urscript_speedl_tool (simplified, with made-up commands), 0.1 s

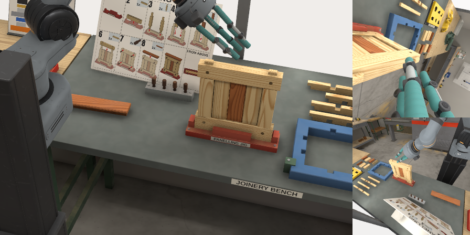R 192 806 1260, 74 64 -19, 53 -38 76, 33. Base. Camera 1914, 2 64 77, 100 -3 0

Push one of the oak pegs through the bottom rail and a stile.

speedl(in_tool([0.213, 0.018, -0.095, 0.03, 0.06, -0.02]), a=5)
rq_move(196)
set_base([0.000, 0.000, 0.00])
